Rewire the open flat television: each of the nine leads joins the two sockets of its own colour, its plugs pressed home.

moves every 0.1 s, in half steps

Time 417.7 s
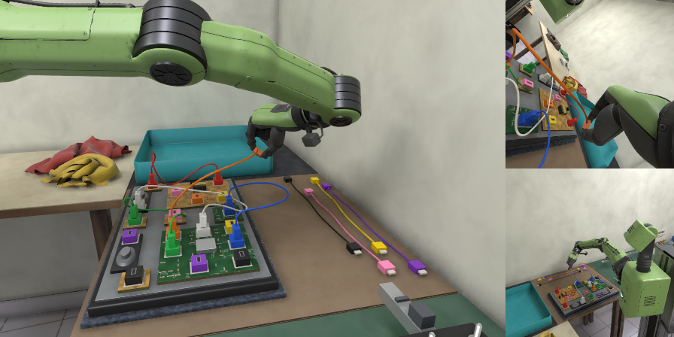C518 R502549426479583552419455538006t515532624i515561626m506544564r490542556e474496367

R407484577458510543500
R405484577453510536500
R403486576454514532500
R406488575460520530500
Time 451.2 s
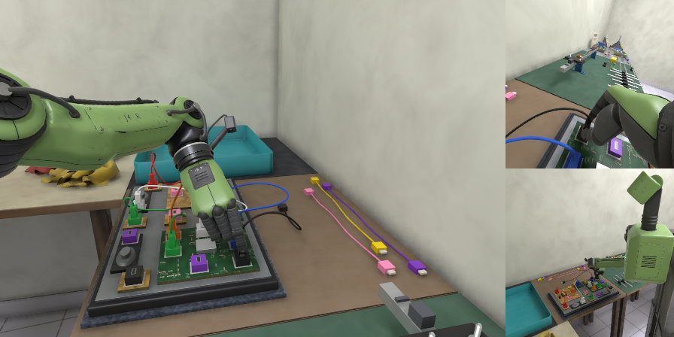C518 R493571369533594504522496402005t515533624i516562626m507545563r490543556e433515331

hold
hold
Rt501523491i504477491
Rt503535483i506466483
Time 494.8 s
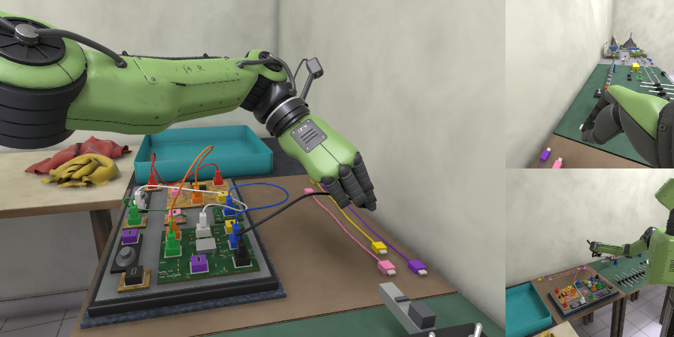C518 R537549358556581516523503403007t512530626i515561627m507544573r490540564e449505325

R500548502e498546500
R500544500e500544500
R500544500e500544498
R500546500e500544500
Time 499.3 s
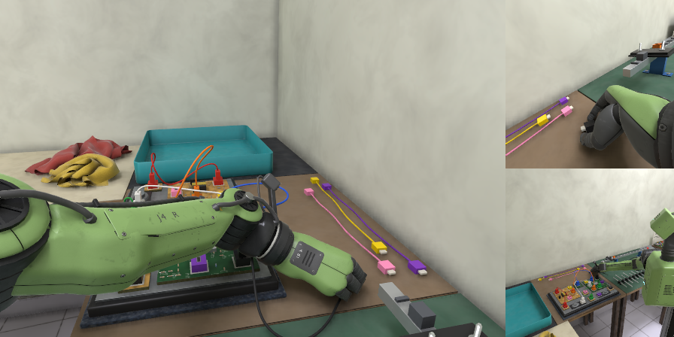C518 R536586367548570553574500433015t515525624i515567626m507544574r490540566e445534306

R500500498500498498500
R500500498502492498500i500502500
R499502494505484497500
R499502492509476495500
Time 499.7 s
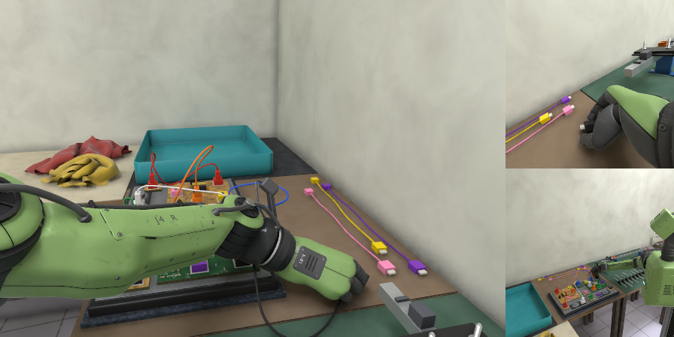C518 R536586366544568559579501439017t515524624i515570626m507544574r490540566e446532304

R500500490509468497500
R500500488507462497500
R500500490504464499500
R500502490504468499500
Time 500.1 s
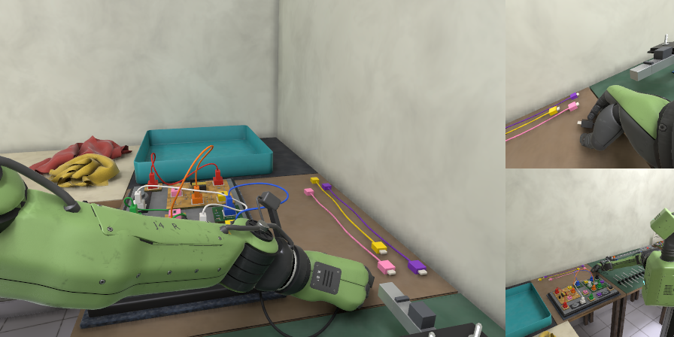C518 R535586364528564572592502462017t515524624i515570626m507544574r490540566e447525298

R501500492504474499500
R501500496504482499500
R500500498502490498500
R500500500502496498500
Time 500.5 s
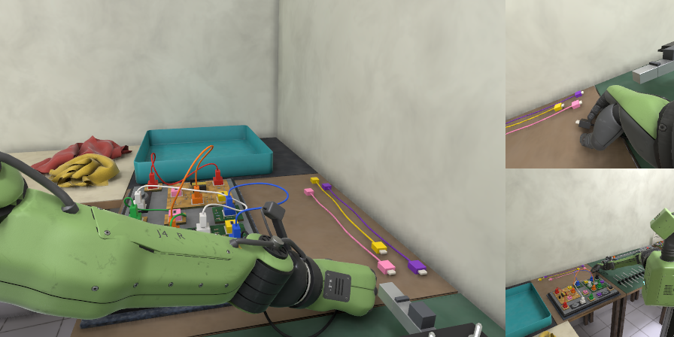C518 R535586363520562576596502473017t515524624i515570626m507544574r490540566e448523297

R500500500
R500500500500500500500
hold
hold
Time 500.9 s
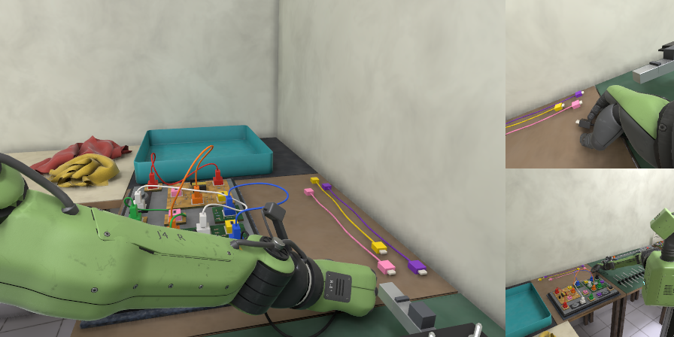C518 R535586363520561576596502473017t515524624i515570626m507544574r490540566e448524297

hold
R500498500t500502500i500497499
R502496498t501507499i501492498m500500499r500500499
R502496498t500505500i500495500m499500500r500500501
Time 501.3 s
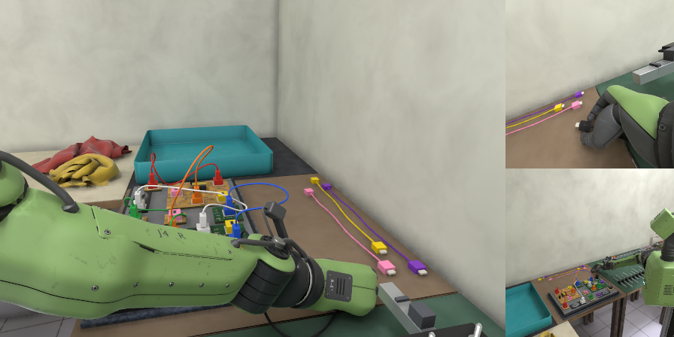C518 R535586363520561576596502473014t515526624i515567625m507544574r490540565e448523297

R502496498
Rr500500501
Rt501507498i501493497m500500498r500501498
Rt501508498i501492497m500500497r500500497
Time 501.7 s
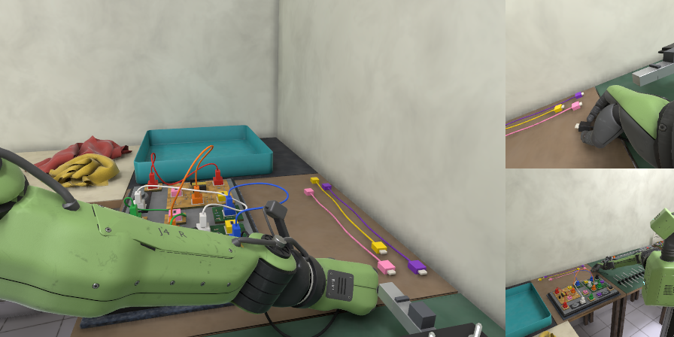C518 R536586363520561576596501473009t515530624i515564625m506544573r490541565e448523297

Rt501505498i501495498r500500497
R500498500t500508498i500494499m500500497r500500497
Ri501494499m500500497r500500497
Ri501493499m500500497r500500497
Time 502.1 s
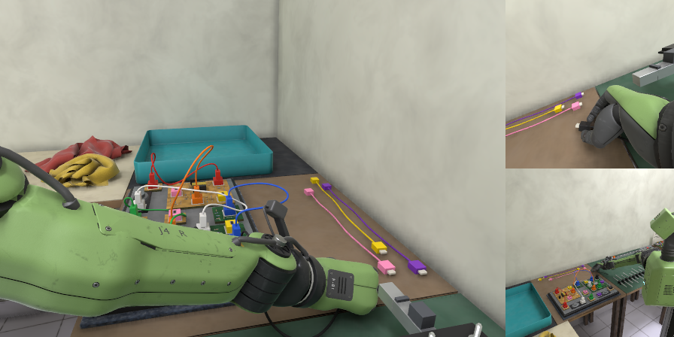C518 R536585363520561576596502473008t515531624i515564625m506544569r490540561e448523297

Ri501492498m500500497r500500497
Rm500500497r500501497
Rm500500497
Rm500500497r500501498
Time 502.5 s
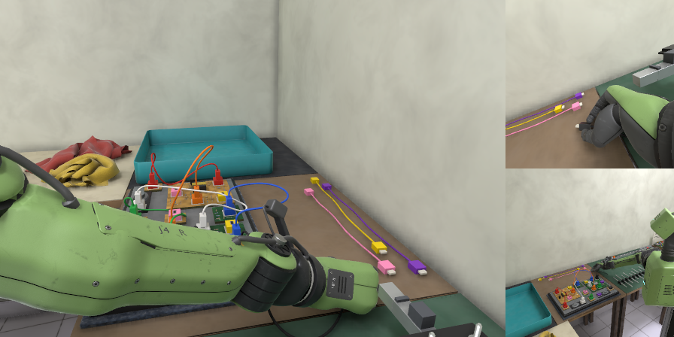C518 R536585363520561576596501473005t515532623i516562625m506544566r490541558e448523297

R500500502t500506499m500501498r500501499
R498498510r500501499
R497494520500500498500m500500501r500501500
R496484534501502496500i501494499m500500501
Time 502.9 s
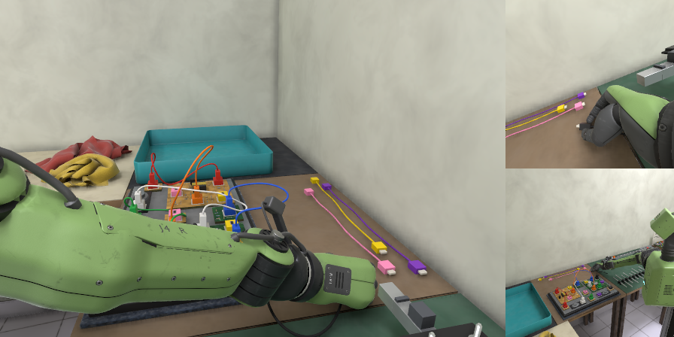C518 R535584366521561576596501473003t515534623i516560624m506544564r490542557e448523298

R497472542503502496500
R495454538t501504499m500501499r500500499
R497440526500498498500t500505499
R500444514493492495500i500496499
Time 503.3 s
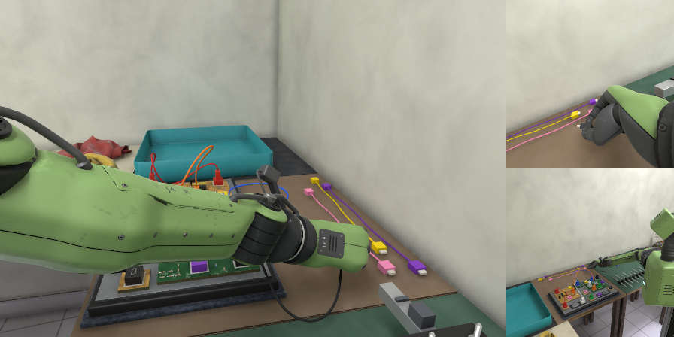C518 R535576373522560577596499473002t515535623i516559624m506545564r490543556e451518298

R501458504483484493500t501506499i501495499
R500464500481470493500i501494498r500501500
R501466496478460496500t501506498i501493498m500500499
R499470492474458497500
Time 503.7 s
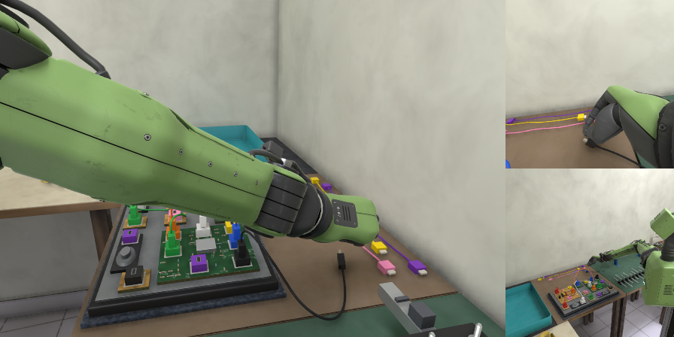C518 R535568373510569571599492493000t516540623i517554623m506545563r490543556e456502298

R497478491470462499500t500503499i500497499
R497488493473470501500t499496502i499505502m500498512r500497510
R495496495479478502500t499498502i499503502
R496498497487488502500t499499502
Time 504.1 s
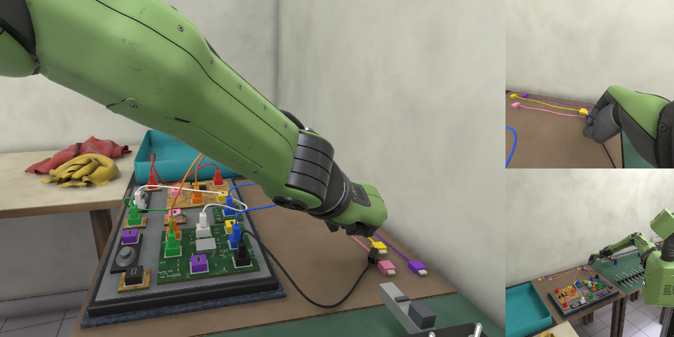C518 R533565370494582557598494519000t515538624i516557625m506543573r490540565e461489304

Rt500502501i500498501
Rt500504500i500497500
R500500498t500504500i501496500
Rt500503500i501495500
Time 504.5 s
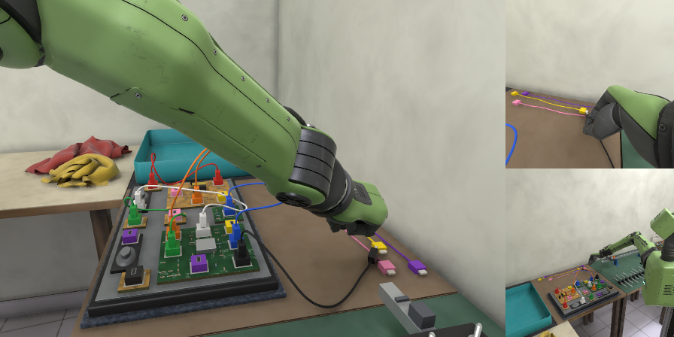C518 R533565370494583556598494520000t515541624i516555626m506543574r490540566e461488305

R500500500i500497500
R500498500t501507497i501493497m500500499r500500499 B500500500
R517492493503508492500t500504498i500497498
R542482481509520483500t500497499i499508500
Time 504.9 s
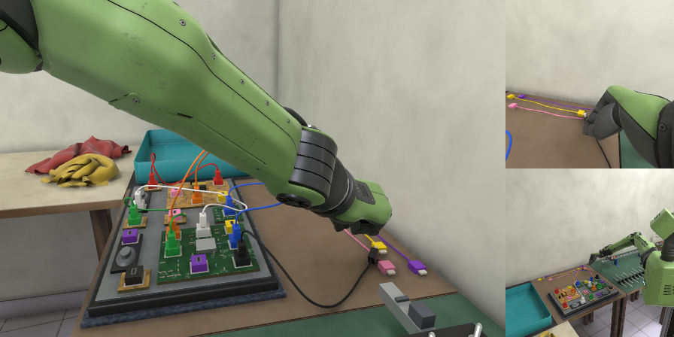C518 R535564370497582557598492518000t515540625i517551625m506543574r490540565e461488304

R565478467513536474500t500491500i498513501m500500501r500500501
R577480455516548468500t500490500i498514500
R564492460514548476500i499508499
R543506473511542486500t500496500i500503499
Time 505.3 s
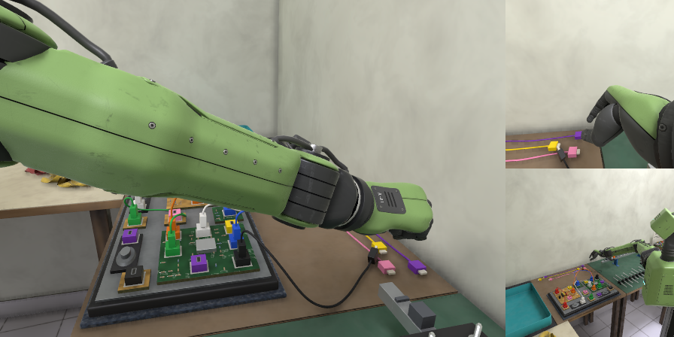C518 R552561361533573560594473482008t515531624i515564625m506543575r490540566e457502299

R529514485508536491500
R520520491507532495500
R512528500506532501500
R506534511505532505500
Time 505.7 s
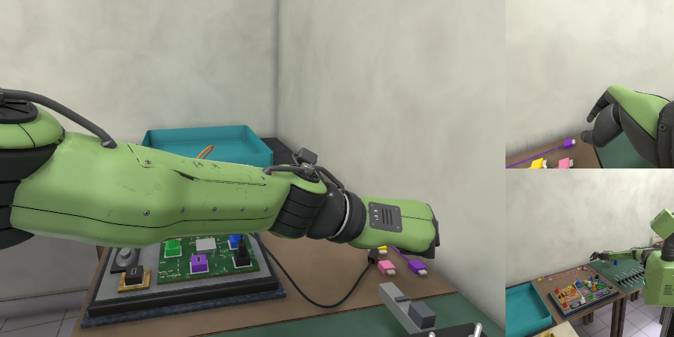C518 R556566359548570553587473458009t515530624i515564625m506543575r490540566e454517303

R499538526506530509500
R491540539506528513500
R481538551505524517500
R475536563505520519500
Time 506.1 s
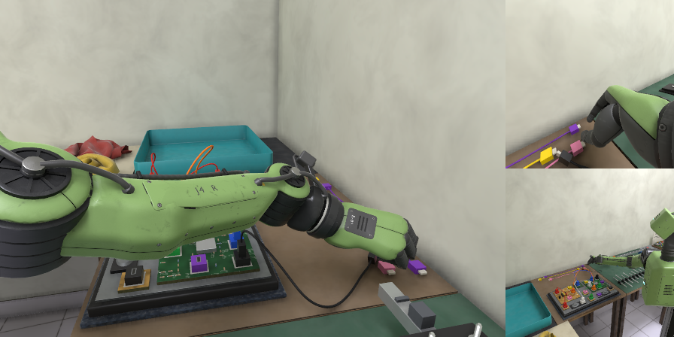C518 R553575369550573547579484441009t515530624i515564625m506543575r490540566e451530315

R475528559503514519500
R480518545502508514500
R487508526501504508500
R494504513
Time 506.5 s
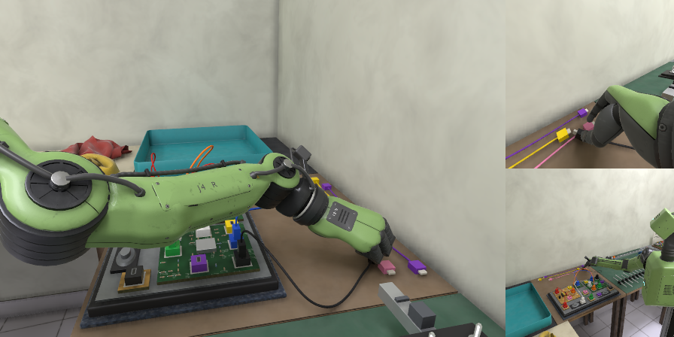C518 R549578377546577545576492436009t515530624i515564625m506543575r490540566e450536326

R497502508
R497500504500500500500
hold
hold
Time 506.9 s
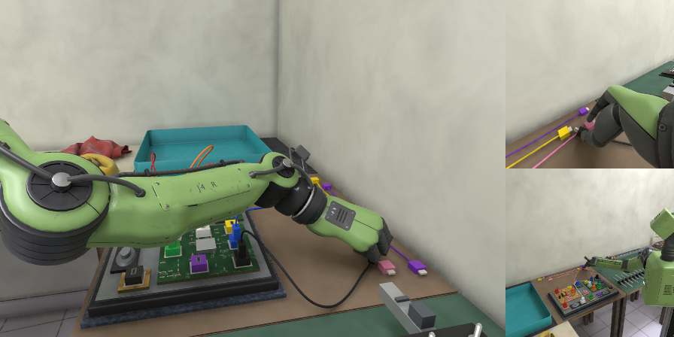C518 R549579378545577545577492436009t515530624i515564625m506543575r490540566e450536327

R504504503500500502500
R507510507
R508514512502498502500
R506516509502498502500
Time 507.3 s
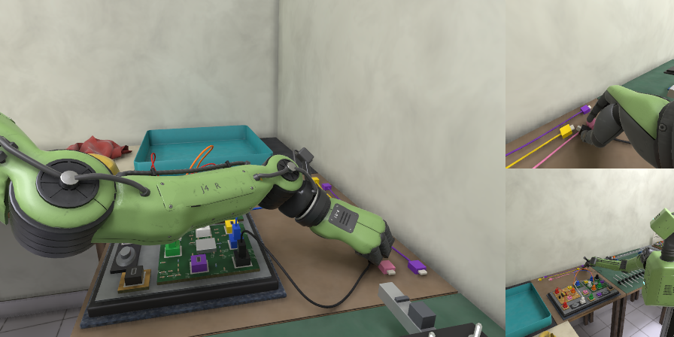C518 R550581379544578545577494437009t515530624i515564625m506543575r490540566e450536330

R505518507502500502500
R503516505502500502500
R502512502
R502508500
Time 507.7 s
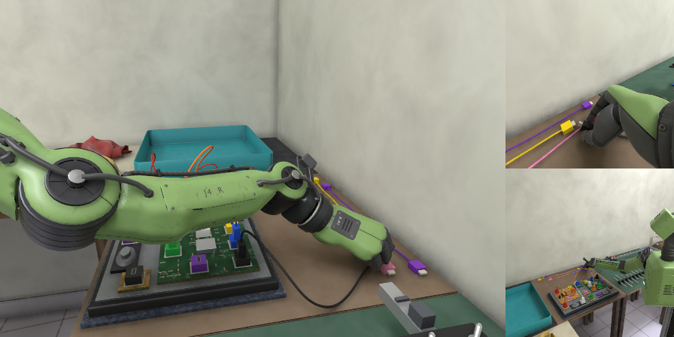C518 R551584380542578546578496437009t515530624i515564625m506543575r490540566e450536333

R500502500500500500500
R500502500
Ri499501501
hold
Rt500505500i499499501
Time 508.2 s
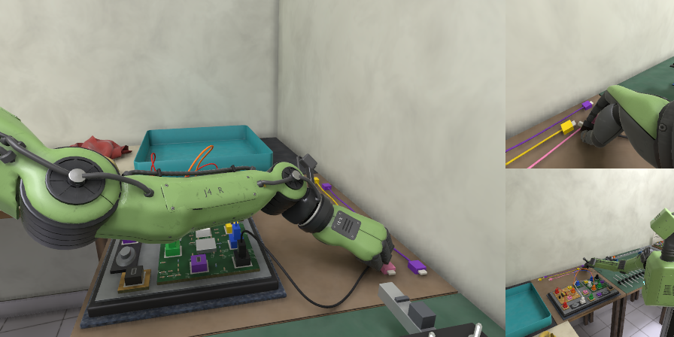C518 R551584380542578547578496437009t515529624i515564625m506543575r490540566e450536334

Ri500495500
Rt500505500i501494500
Rt500505500i501494500
Rt500505500i500498500
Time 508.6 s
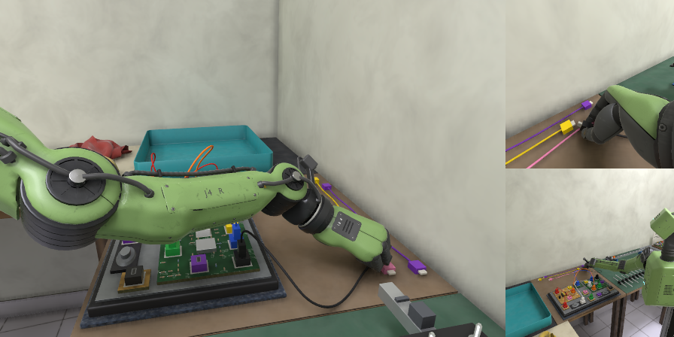C518 R551585380542578546578496437002t515534625i516559626m506543575r490540566e450536334

Rt500504498i500495498m500500499r500500499
Rt501508497i502490496m500500497r500500497
Rt501512495i502486494
Ri502488496m500500497r500500497
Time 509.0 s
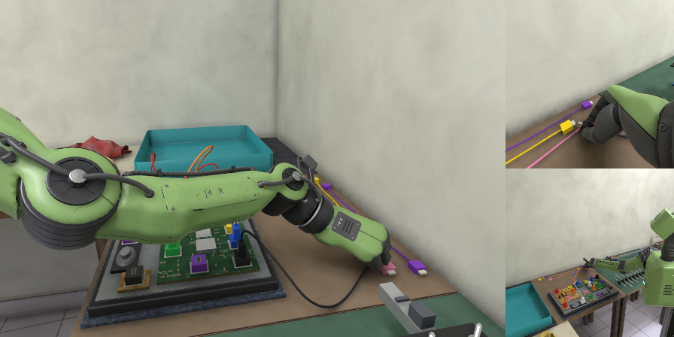C518 R551585380542578546578496437000t515535624i516557625m506543572r490540564e450536334

Rt501513496i502488496m500500497r500500497
Rm500500497
Rm500500497r500500497
hold
R500494500498498498500t502512496m500500497r500501497
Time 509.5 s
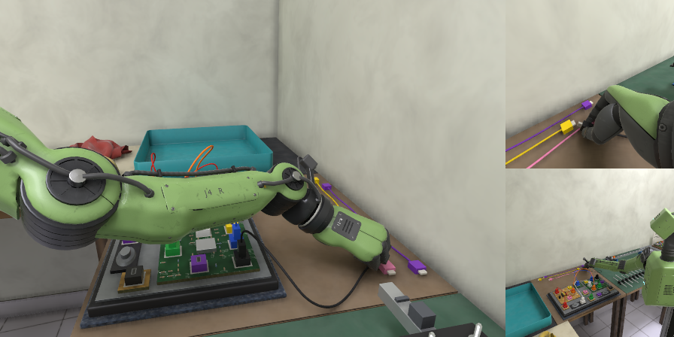C518 R551585380542578546578496437000t515536624i516557625m507544568r490541560e450536334

R500472500495494493500
R496444497493486484500
R484418489490478476500m500500497r500501498
R469406482487472471500
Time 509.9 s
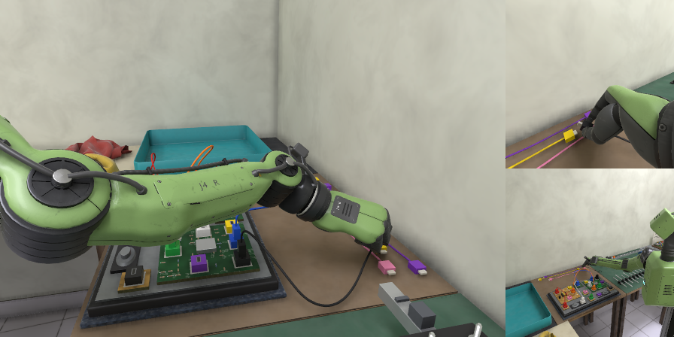C518 R550574379546576547582484445000t515535624i516557625m507544566r490542557e450534323

R455426480486468475500
R447456479486468485500m500501498r500501499
R447476480481470491500
R452488483470470495500
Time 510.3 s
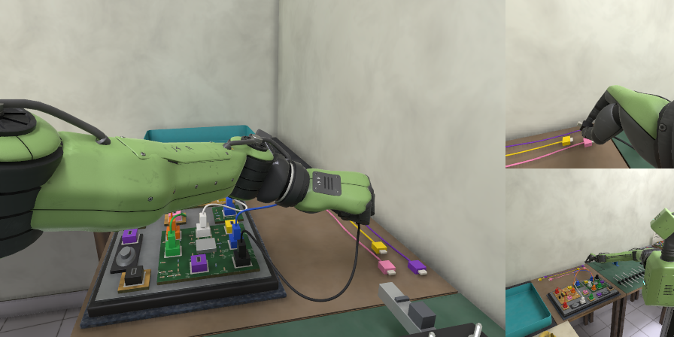C518 R541562375546574549588468465000t515536624i516557625m507544563r490543556e454516301

R458496485462472495500
R463502489460476495500
R468504496464482496500
R480504499476490496500e518440527
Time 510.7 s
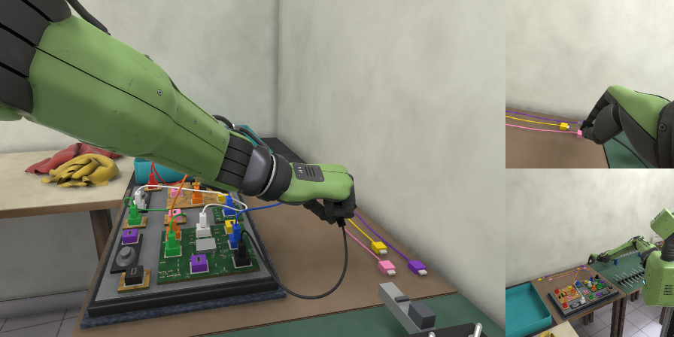C518 R532561372541585533591459495001t515536624i516557625m507545563r490543556e459495301

R492502497488496498500
R498504500
hold
hold
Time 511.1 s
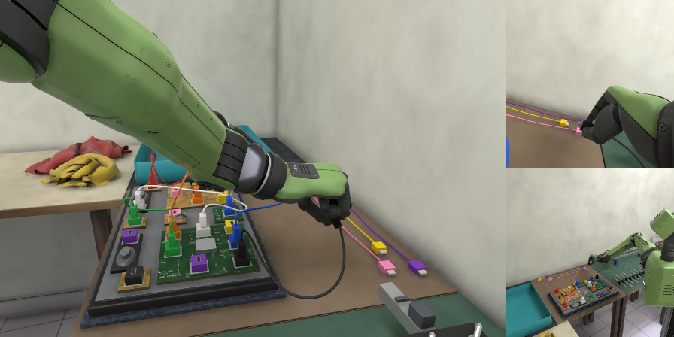C518 R531562372541586530591458498001t515536624i516557625m507545563r490543556e461490303

B503500503
B515500515
B531501531
R502502511 B544502543
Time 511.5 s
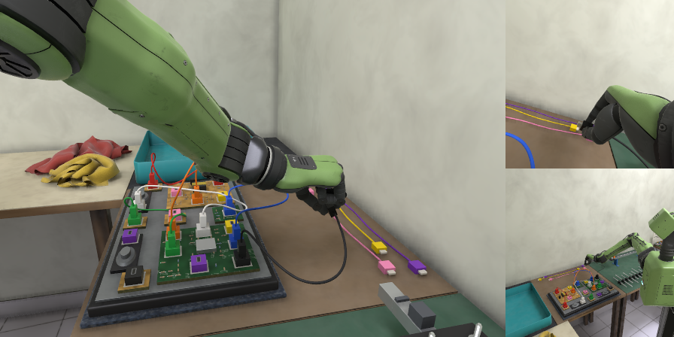C518 R531561386539586532590458503001t515536624i516557625m507545563r490543556e465490315

R500504512 B550502549
B550502547
B542501540
R499496496 B527500527
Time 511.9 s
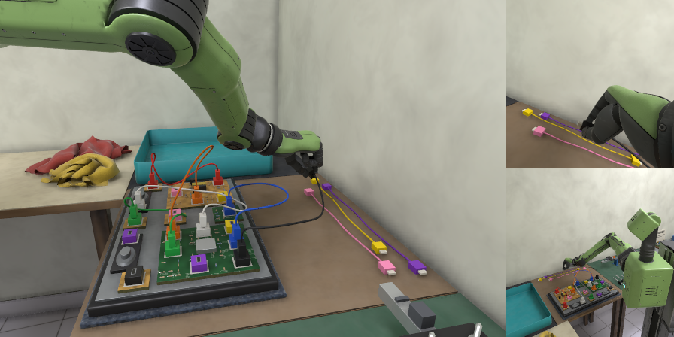C518 R531562430535586536589458515001t515536624i516557625m507545563r490543556e475489353

B511500512
R500496490
R499496492
R500498500502500500500
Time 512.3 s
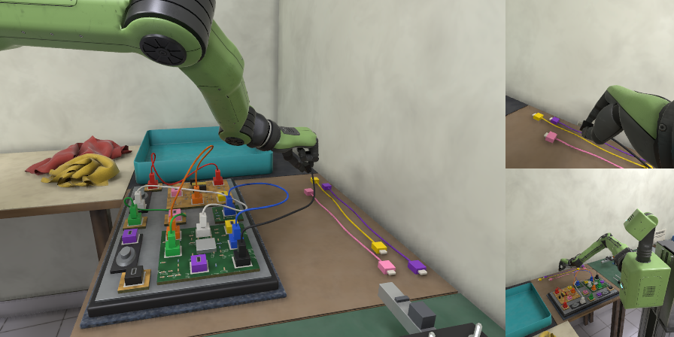C518 R530562438534586537589458517001t515535624i516557625m507545563r490543556e475490358

hold
hold
hold
hold
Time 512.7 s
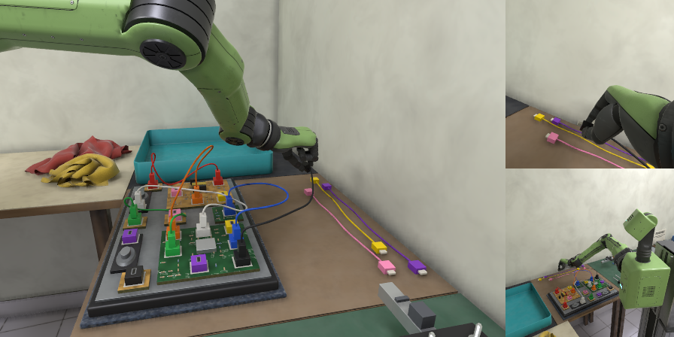C518 R530562440534586538589458517001t515535624i516557625m507545563r490543556e475490358

hold
R498504500500500502500
R491520494505500509500
R484540489509498518500
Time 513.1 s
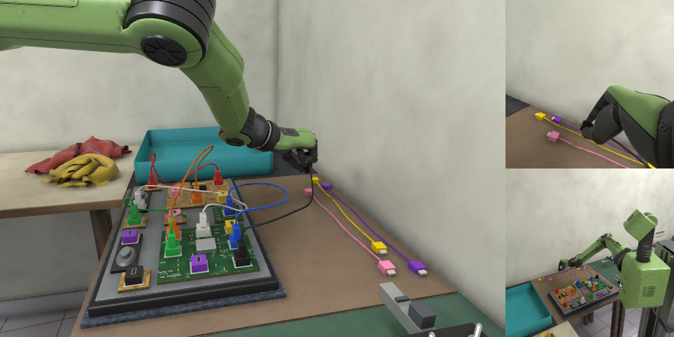C518 R529564439531587539590460517001t515535624i516557625m507545563r490543556e475490358

R480558486514494527500
R482566485518492536500
R490558486526492539500
R494544489530494540500
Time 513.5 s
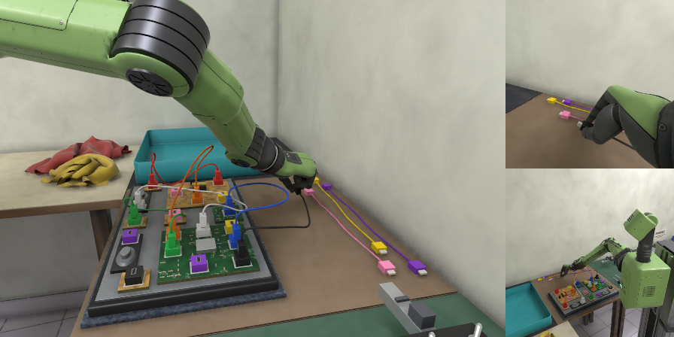C518 R525576437508585552597481517001t515536624i516557625m507545563r490543556e473499352

R495534491531500534500
R499530494528508525500
R498526498524512516500
R498520500516512511500
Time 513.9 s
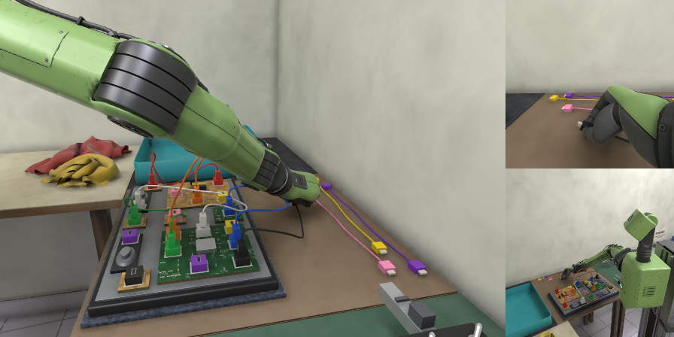C518 R524582436494574567599496512001t515536624i516557625m507545563r490543556e469511347

R498514500509508506500
R500508500504504503500
hold
R500500500500502500500
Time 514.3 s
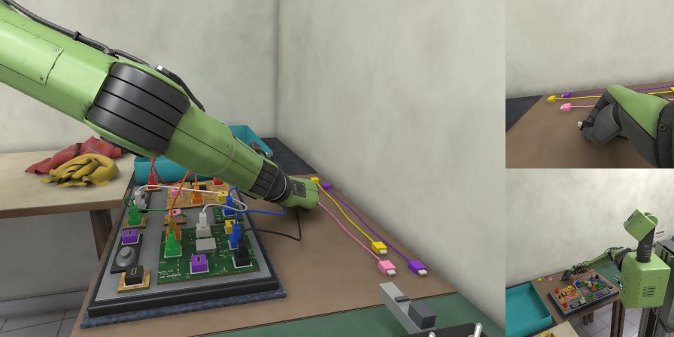C518 R524585436495570572600500507001t515536624i516557625m507545563r490543556e467515347

hold
hold
Rt501510497i501491497
Rt500503499i500497499
Rt500499500i500501500
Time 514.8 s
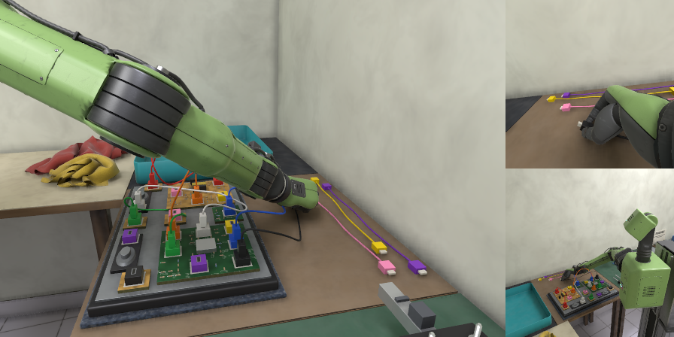C518 R524585436495570572600500506001t515535624i516558625m507545563r490543556e467515347

R500498500t500498500i500502500
R498494500t500497500i500503500
R496490499498500502500t500496500i499504500
R497482495495500505500t500492500i499508500m500499505r500498504
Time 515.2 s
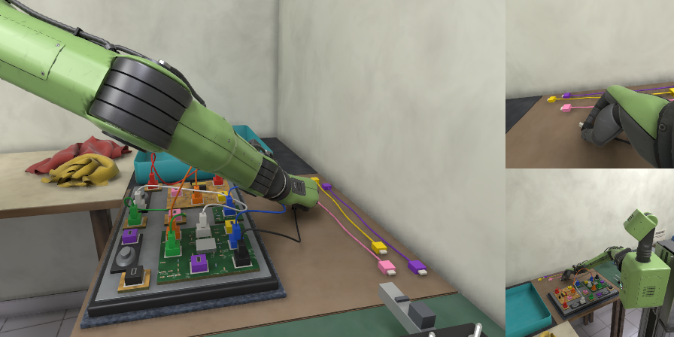C518 R523584436495570571600501506006t515532624i516561625m507545563r490543556e468513347

R493476495491502506500m500499504r500499505
R490480496487508502500i500505500m500499508r500499506
R490488496489514496500m500500505r500499506
R490490496491516494500
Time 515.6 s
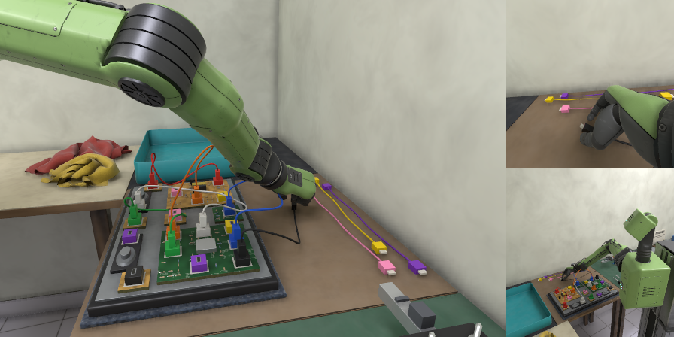C518 R522580435498575566600502500015t515525624i515568626m507543570r490541562e472500351

R489488494491516492500m500500502r500499503
R491490494493514493500m499500502
R493494495495510493500m499500502r500500501
R496496497m500500502r500500501
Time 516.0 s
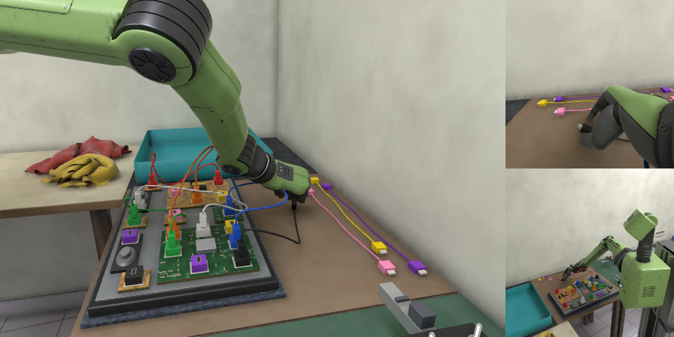C518 R521578434509578562599497490016t515525624i515569626m506543572r490540565e474494354

Rm500500502
hold
hold
R510502500511504506500
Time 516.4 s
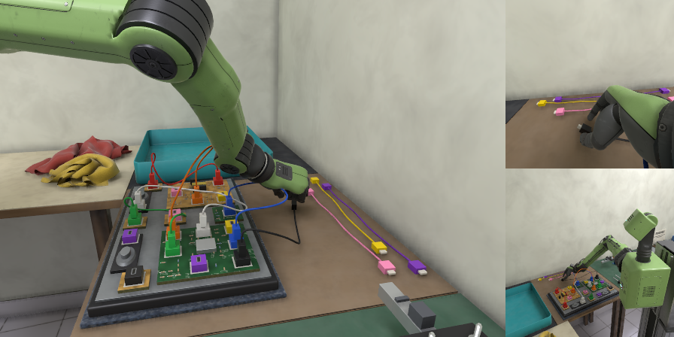C518 R521578434509578561599496490016t515525624i515569626m506543574r490540566e474494355

R524504500518506511500
R536502502519500507500
R541498507514494498500
R537498509513494494500
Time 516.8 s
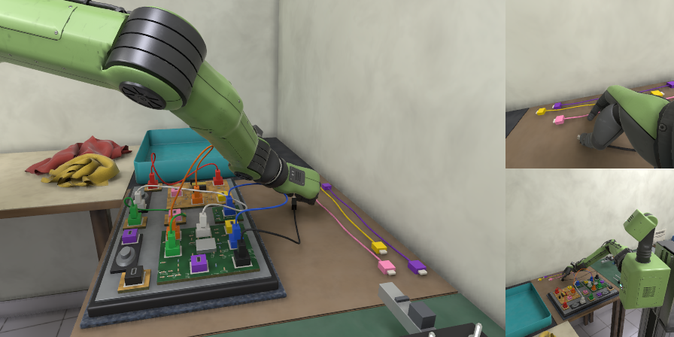C518 R527578435506571571599502490016t515525624i515569626m506543574r490540566e472503350

R529500507511498494500
R516512503
R506524501503500496500
R500524502
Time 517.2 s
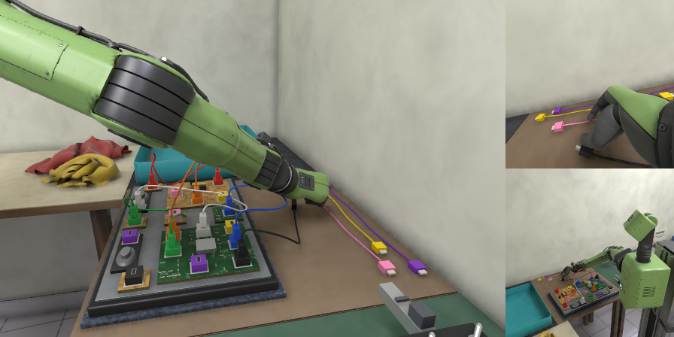C518 R531581435507567574600500491016t515525624i515569626m506543574r490540566e468514348

R495516503
R489504502
R484498501500500502500
R479496502497500504500
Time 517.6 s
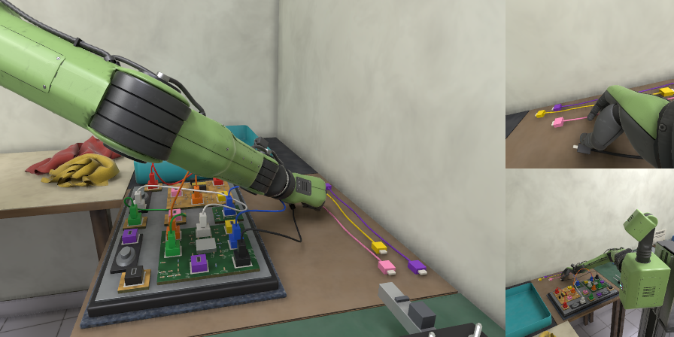C518 R530582436507567574600500491016t515525624i515569626m506543574r490540566e467516348

R477500502
R479502502498500502500
R480506500498500502500
R484510501
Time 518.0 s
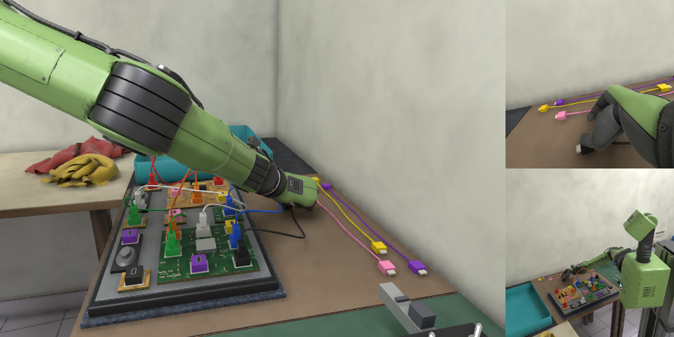C518 R525583436506569573600502491016t515525624i515569626m506543574r490540566e467515347

R484510501500500502500
R487506502
R490504500
R488506500498500502500
